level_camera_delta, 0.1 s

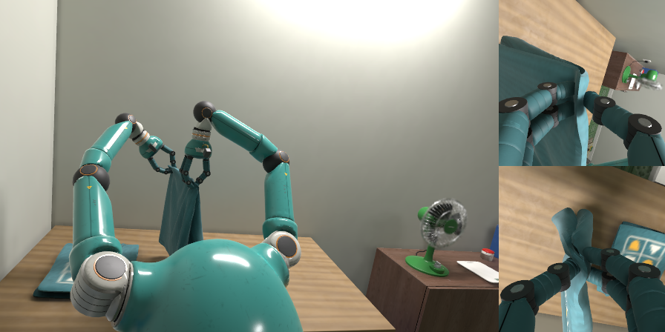R -147 271 1013, -4 100 -4, -85 -5 -53, 0, tips 0 -9 145, 12 8 146, -12 9 146. L -267 271 1210, 65 66 38, 56 -75 34, 4, tips 0 9 146, 12 -13 145, -12 -12 145. Base. Camera 669, 3 18 98, 99 -14 0

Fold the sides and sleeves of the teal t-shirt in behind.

R495500507500495500499t500522488i500482492m500484493 L486500501501495499496t500477487i500515494m500516493 B500500500
